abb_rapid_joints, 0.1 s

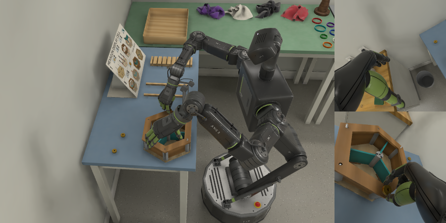R joints 89 47 -89 111 79 -55 18, 475 -94 967, 0 1 -100, 65 76 0, 6, tips 6 31 125, 26 59 126, 7 45 69, -10 42 62, -22 41 55. L joints 125 50 -81 73 87 -97 23, 524 341 1286, -1 0 -100, -100 0 1, 96, tips 15 12 123, 21 -106 124, 4 -106 125, -13 -107 122, -28 -104 102. Torso joints 406. Base. Camera 549 1027 2207, -4 -67 -75, -100 9 -3
T_ROB_R: MoveAbsJ [88.8,47.5,-88.8,111.5,78.7,-54.6,17.9], vmax, fine, tool0;
T_ROB_R: g_MoveTo 5.8;
T_ROB_R: Set_thumb [5.5,31.2,125.0];
T_ROB_R: Set_index [26.0,59.4,125.8];
T_ROB_R: Set_middle [6.6,44.6,69.4];
T_ROB_R: Set_ring [-9.8,42.2,61.8];
T_ROB_R: Set_little [-21.9,40.9,55.4];
T_ROB_L: MoveAbsJ [124.8,50.0,-80.8,73.2,86.6,-97.4,22.8], vmax, fine, tool0;
T_ROB_L: g_MoveTo 96.0;
T_ROB_L: Set_thumb [15.1,12.0,123.1];
T_ROB_L: Set_index [21.1,-105.7,124.2];
T_ROB_L: Set_middle [4.0,-106.2,125.3];
T_ROB_L: Set_ring [-12.5,-106.9,121.5];
T_ROB_L: Set_little [-28.1,-104.4,102.2];
Set_torso [405.5];
Set_base [0.0,0.0,0.0];

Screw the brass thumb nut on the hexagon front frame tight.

T_ROB_R: MoveAbsJ [88.8,47.5,-88.8,111.6,78.7,-54.7,18.0], vmax, fine, tool0;
T_ROB_R: g_MoveTo 0.0;
T_ROB_R: Set_thumb [18.5,45.2,120.5];
T_ROB_R: Set_index [19.8,45.0,119.2];
T_ROB_R: Set_middle [6.6,44.5,68.5];
T_ROB_R: Set_ring [-9.8,42.2,61.9];
T_ROB_R: Set_little [-21.5,40.9,54.5];
